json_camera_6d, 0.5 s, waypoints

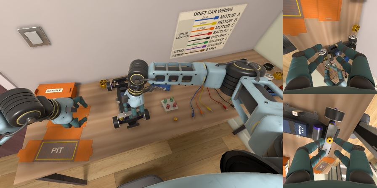R -42 77 591, -15 67 73, 54 67 -51, 23, tips 18 -19 131, 19 20 131, -19 19 131, -19 -19 131. L -240 73 513, 15 19 97, -4 -98 20, 36, tips 19 26 131, 19 -26 131, -19 -26 131, -19 26 131. Base. Head -17 53. Camera 656, 0 -60 -80
{"right": {"position": [-0.042, 0.077, 0.591], "rotation": [0.831, -0.320, 0.456, 0.538, 0.674, -0.507], "gripper": 0.023, "thumb": [0.018, -0.019, 0.131], "index": [0.019, 0.020, 0.131], "middle": [-0.019, 0.019, 0.131], "ring": [-0.019, -0.019, 0.131]}, "left": {"position": [-0.240, 0.073, 0.513], "rotation": [-0.989, 0.069, 0.134, -0.041, -0.978, 0.203], "gripper": 0.036, "thumb": [0.019, 0.026, 0.131], "index": [0.019, -0.026, 0.131], "middle": [-0.019, -0.026, 0.131], "ring": [-0.019, 0.026, 0.131]}, "base": [0.000, 0.000, 0.000], "head": [-0.299, 0.920]}

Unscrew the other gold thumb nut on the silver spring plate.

{"right": {"position": [-0.039, 0.061, 0.603], "rotation": [0.714, 0.643, -0.276, -0.689, 0.576, -0.441], "gripper": 0.013, "thumb": [0.018, -0.014, 0.131], "index": [0.019, 0.015, 0.131], "middle": [-0.019, 0.014, 0.131], "ring": [-0.019, -0.015, 0.131]}, "left": {"position": [-0.241, 0.073, 0.513], "rotation": [-0.989, 0.069, 0.133, -0.041, -0.978, 0.203], "gripper": 0.036, "thumb": [0.019, 0.026, 0.131], "index": [0.019, -0.027, 0.131], "middle": [-0.019, -0.026, 0.131], "ring": [-0.019, 0.026, 0.131]}, "base": [0.000, 0.000, 0.000], "head": [-0.298, 0.920]}
